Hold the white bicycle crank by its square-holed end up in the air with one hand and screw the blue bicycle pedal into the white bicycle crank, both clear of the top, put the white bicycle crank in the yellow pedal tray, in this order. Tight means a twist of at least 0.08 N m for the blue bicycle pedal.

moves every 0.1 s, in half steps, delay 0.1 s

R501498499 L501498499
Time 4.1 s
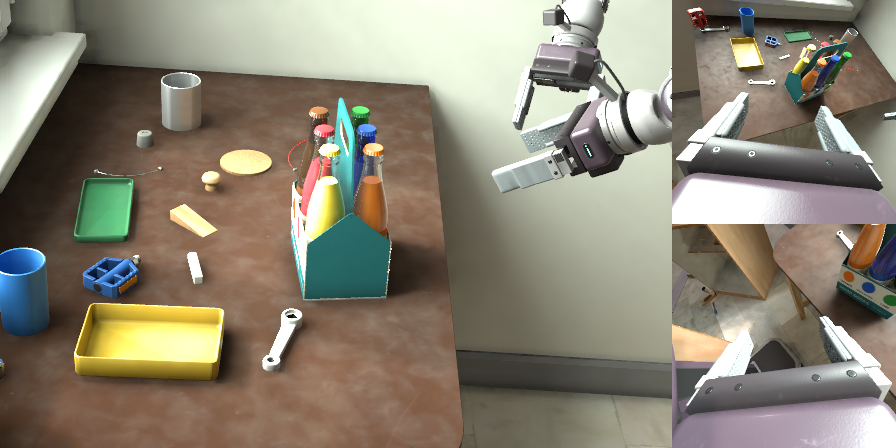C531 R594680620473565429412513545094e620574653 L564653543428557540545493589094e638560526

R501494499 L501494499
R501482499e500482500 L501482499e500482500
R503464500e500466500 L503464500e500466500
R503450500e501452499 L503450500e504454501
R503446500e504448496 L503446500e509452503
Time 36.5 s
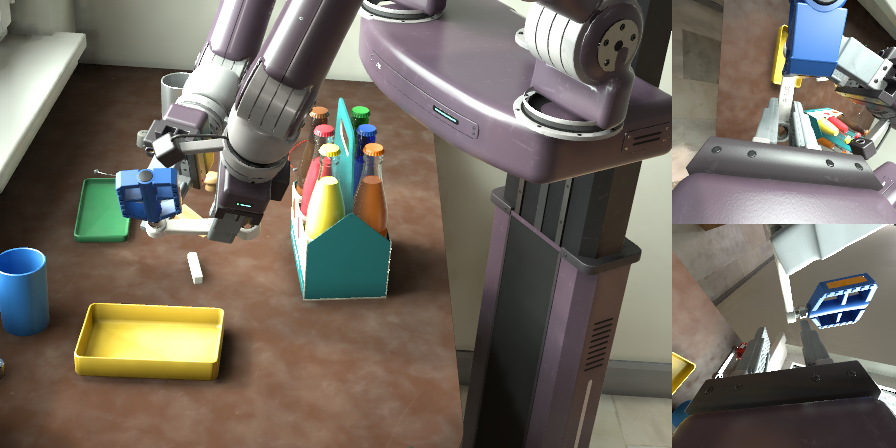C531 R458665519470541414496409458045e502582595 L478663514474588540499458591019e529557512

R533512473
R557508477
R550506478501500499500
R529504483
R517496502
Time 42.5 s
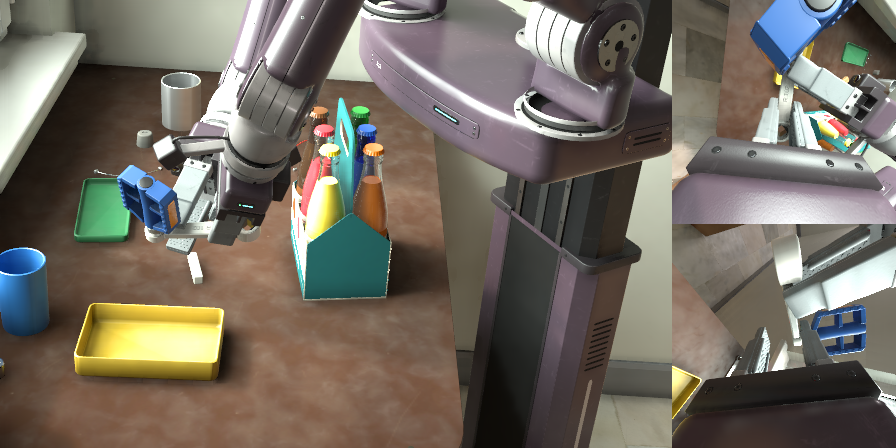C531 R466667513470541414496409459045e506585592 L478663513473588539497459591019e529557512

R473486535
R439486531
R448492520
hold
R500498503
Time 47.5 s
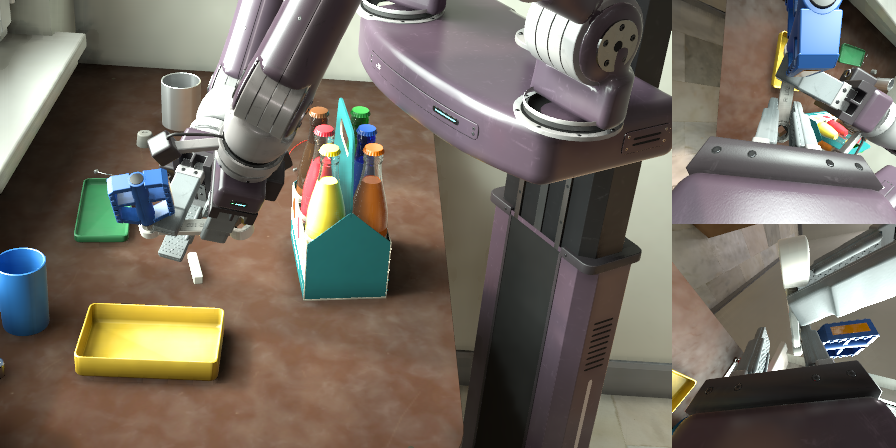C531 R464669512472541413497409458045e503586590 L476663513472587540499459591019e528557512

R474498495
R477498492
R476498491
hold
R474498495
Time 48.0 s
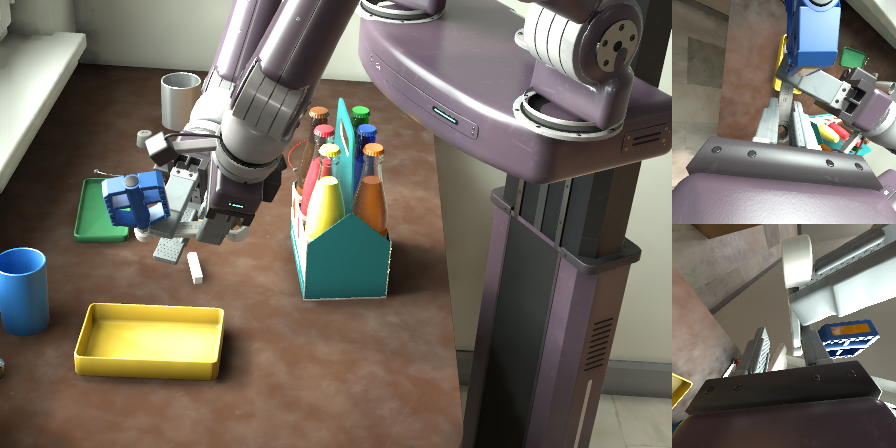C531 R463669511473541413498409458045e502587590 L475663513470588538498460591019e528557513

hold
hold
R493496499
R509494503
R521490503
R526490508
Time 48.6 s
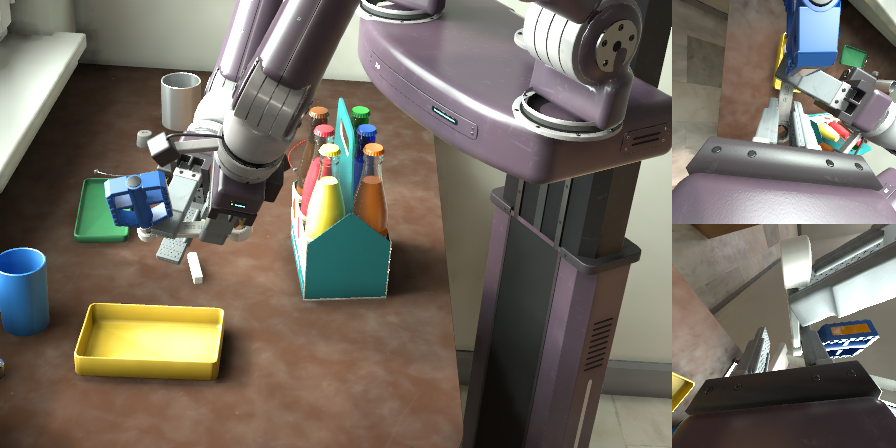C531 R465669511472541413497409458044e505586590 L477663513472588539499459591019e529557512

R523486519
R520482532
R517478546
R518474560e504460525 Le501500499
R508476570501502499500e500460530
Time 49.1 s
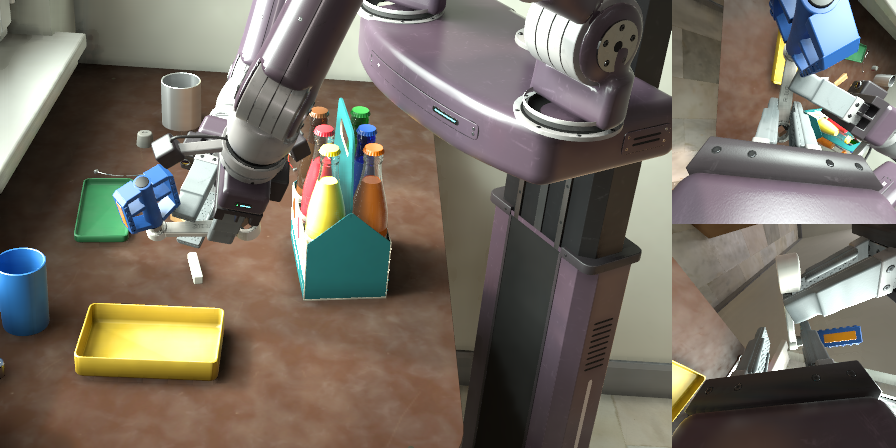C531 R469666517470541414495409458045e508581594 L478663514474588541499458591019e529557512

R493484575503506500503e496468534 L500500506499500501500e499498499
R472496577506512500500 L491520524493504502500e482512513
R455508584510514498506 L482544546487510502500
R442510588511516497500 L477554557485512502500
R440512591513518498500 L475558559485512502500
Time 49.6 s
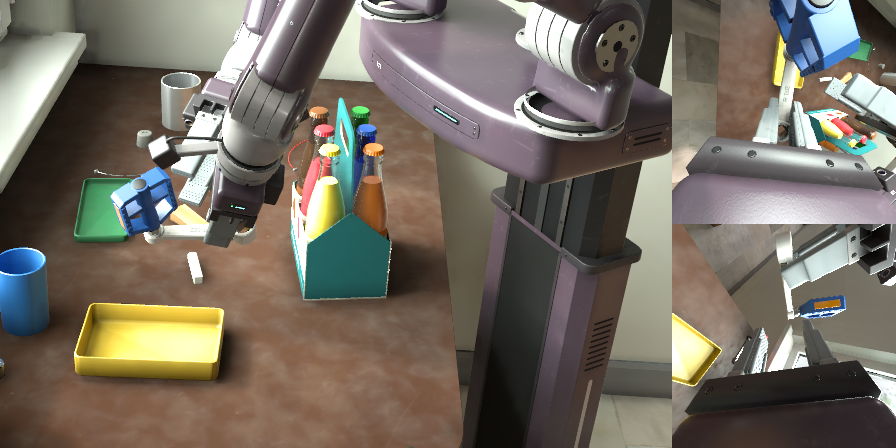C531 R465663536465545418492411455051e507574603 L476668518475589538502462592019e525559515

R441514590511518500500 L478560556485512502500
R442514588511518500505 L481560553485512502500
R442514588511520500500 L481562550485512502500
R442512588513520498500 L479564549485512502500
R442514588513518498500 L481566547486510503500
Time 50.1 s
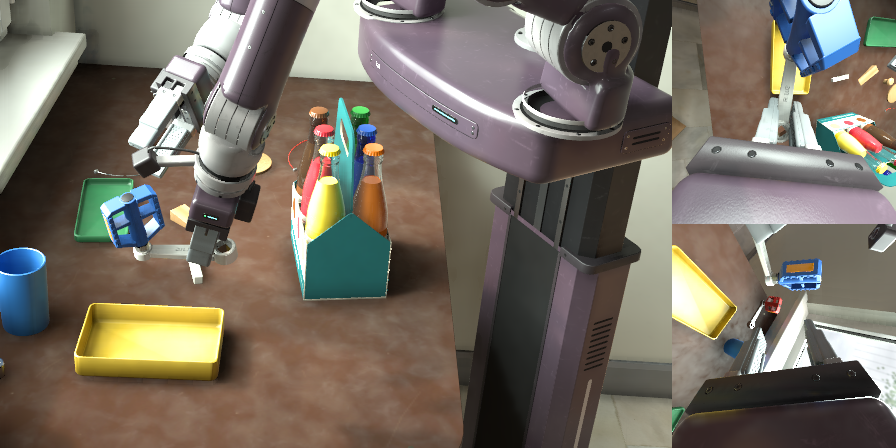C531 R450667559454553429483416448056e501572612 L470685532479594527512475596019e514569525

R441512587513518498505 L481566547486510503500
R442512588513518498500 L480564545486510503500
R448512583511518500500 L482566543486512503500
R465506555507512501500 L480568542486512503500
R488502522504506501500 L480568542486510503500
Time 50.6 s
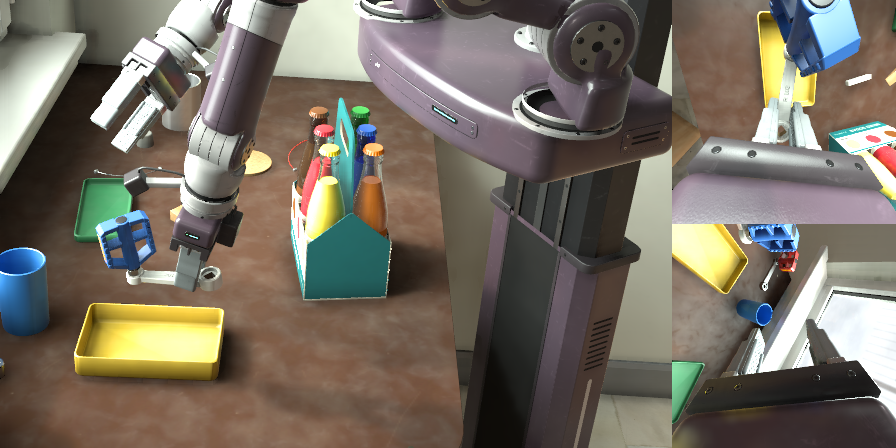C531 R435670581446561442474422443061e496572620 L465703544480596517522487597019e504584537

L480568539487510505500
L483564536487510505500
L487540523
L490510510
hold
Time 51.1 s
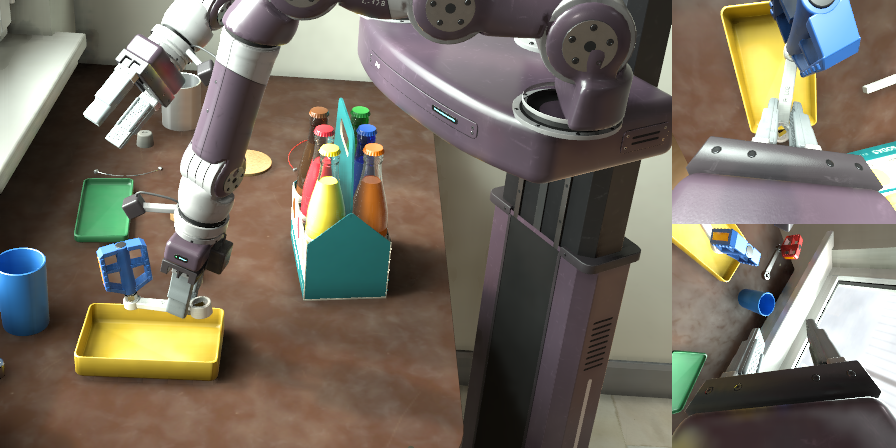C531 R433671584444561445472423443061e495573621 L461720554479598508530498595019e500600548

L500496500499502501500
hold
hold
hold
hold
R504496498 L501496499
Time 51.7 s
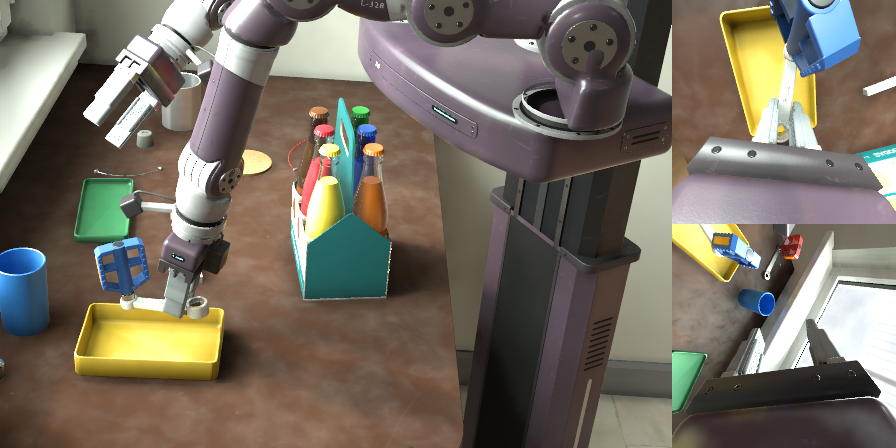C531 R433671584444561445472423443061e495573621 L460720554479597508531499595019e500600548

R503496497 L501496496
hold
hold
R504498498
hold
L496508499500498503500
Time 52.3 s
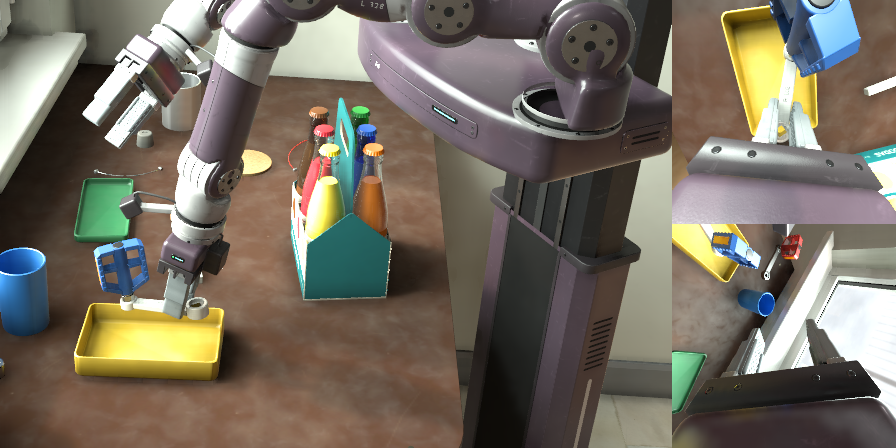C531 R433671584444561445472423443061e495573621 L460720554479597508531499595019e500600548

L486532498500496506500
L481550496500498506500
L481556496500498506500
L486550498500498506500
L493538499
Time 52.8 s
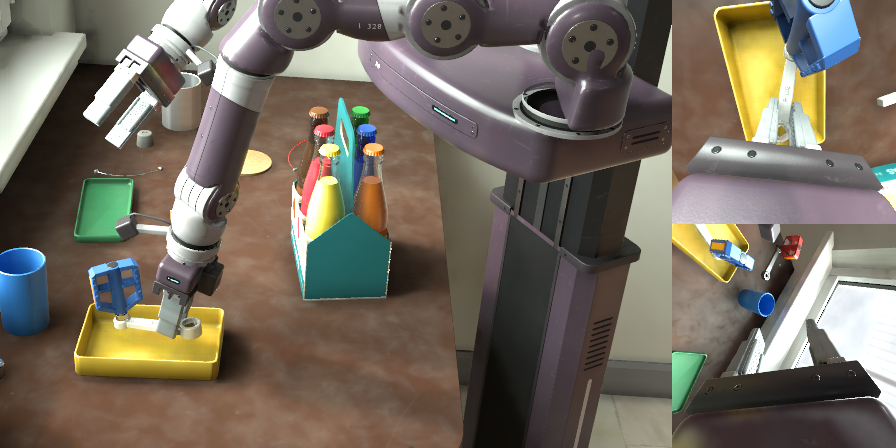C531 R433671584444561445472423443061e495573621 L458730553477597507529500596019e499610548

L496524499
L500518500
L503512500
hold
L504508498
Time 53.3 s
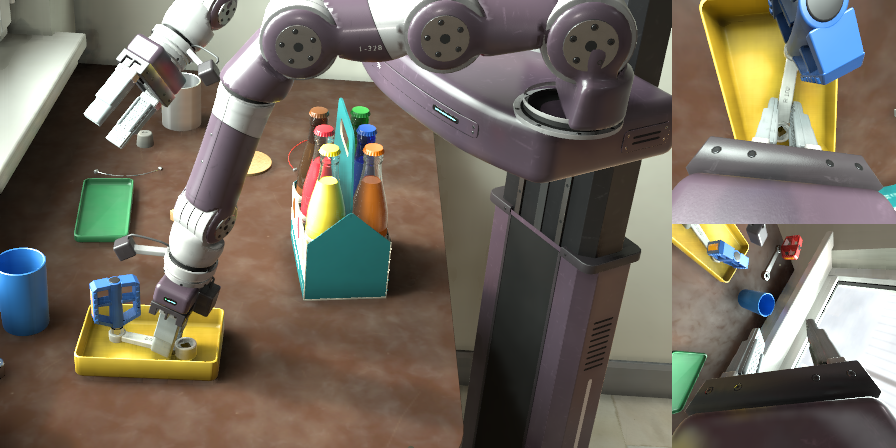C531 R433671584444561445472423443061e495573621 L456736553475596507528500596019e500617548

hold
hold
L504504498500500500513
L504500498500500500525
L504496501
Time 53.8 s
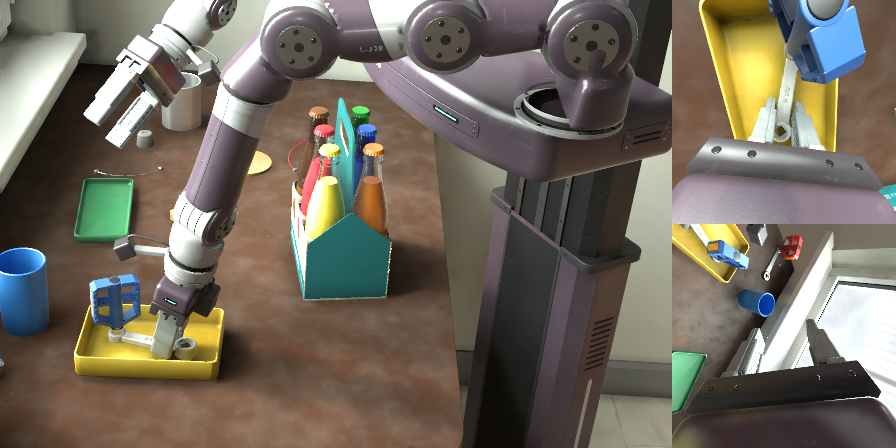C531 R433671584444561445472423443061e495573621 L456736553475596507528500596044e500617547

L504494501
L503492500
L504490498
L508476497
L515462495
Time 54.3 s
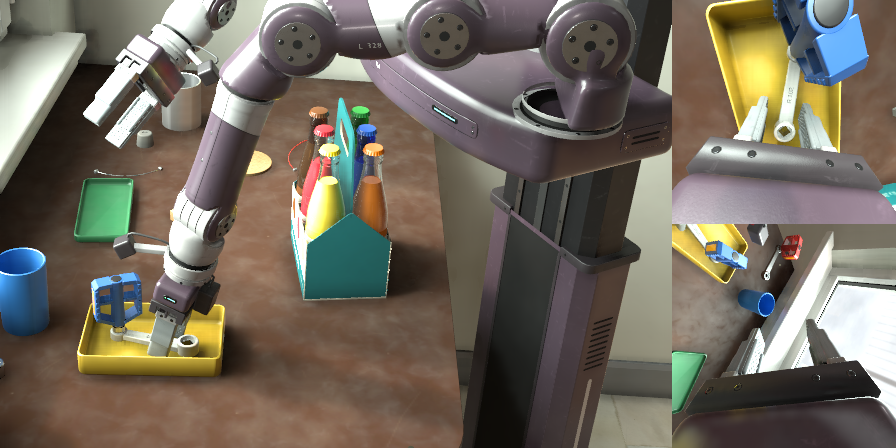C531 R433671584444561445472423443061e495573621 L456735553475596507528500596044e500616548

L520454494
L524450495500500500509
L531442493
Re501500501 L538436492501500499510e518432492
L543430489
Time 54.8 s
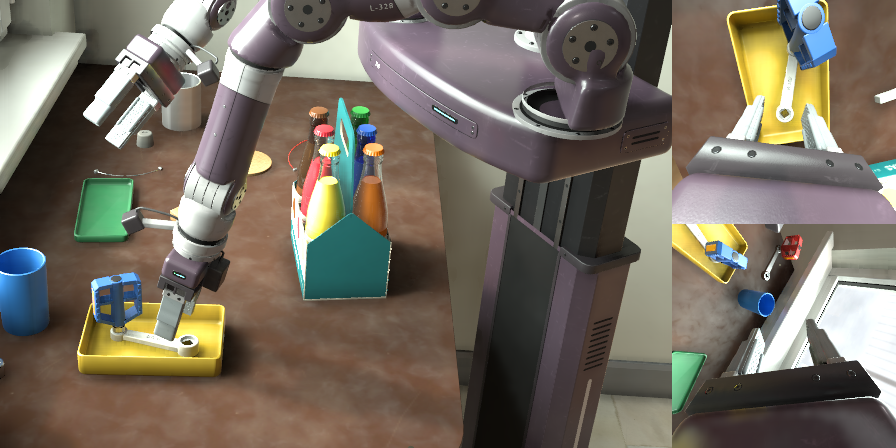C531 R433671584444561445472423443061e495573621 L460724552475596507528500596053e503604547

L543432489
L529456492
hold
hold
hold
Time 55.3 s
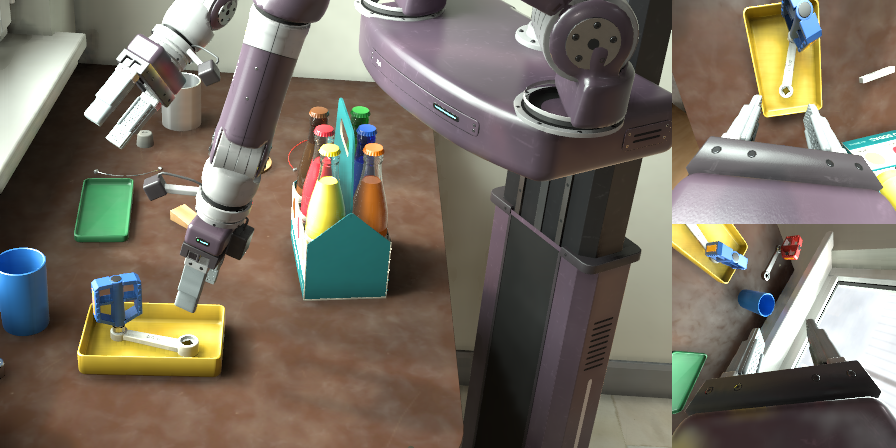C531 R433671584444561445472423443061e495573621 L467711550475596508528500596060e508591545

hold
hold
hold
hold
L503498500
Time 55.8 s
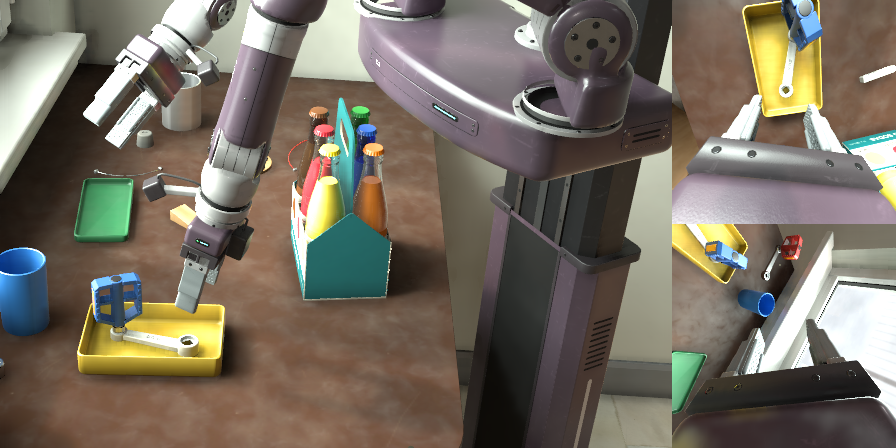C531 R433671584444561445472423443061e496573621 L467711550475597508528500596060e508591545

hold
hold
hold
hold
hold
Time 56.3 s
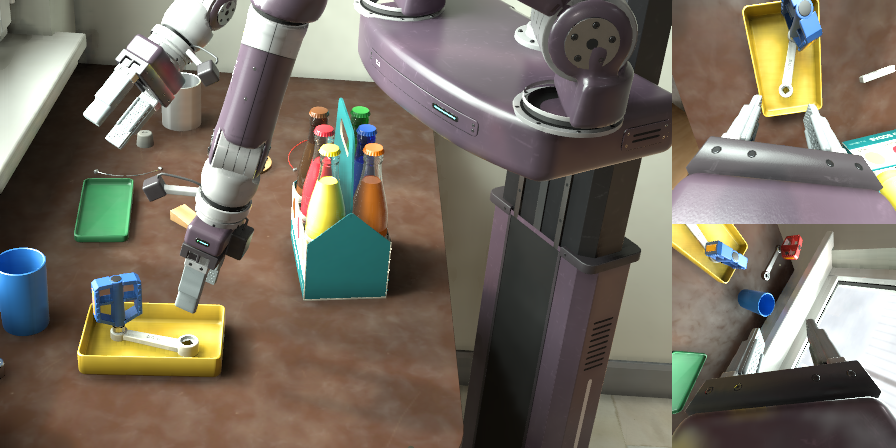C531 R433671584444561445472423443061e496573621 L467711550475597508528500596060e508591545

hold
hold
hold
hold
hold
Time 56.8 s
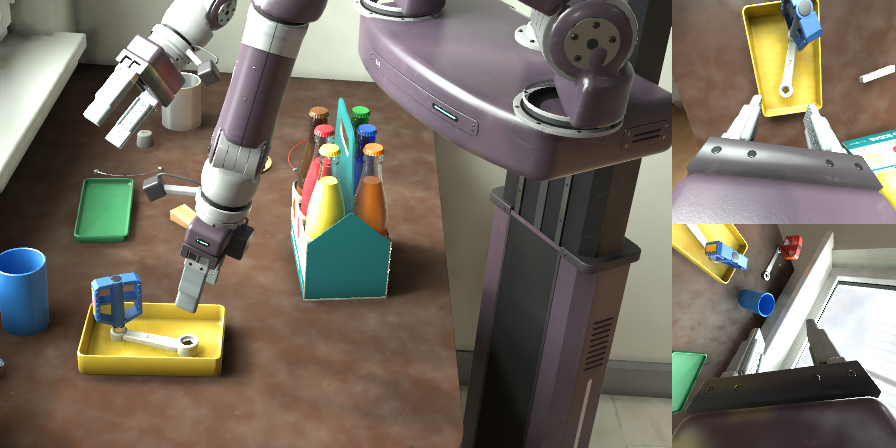C531 R433671584444561445472423443061e496573621 L467711550475597508528500596060e508591545

done
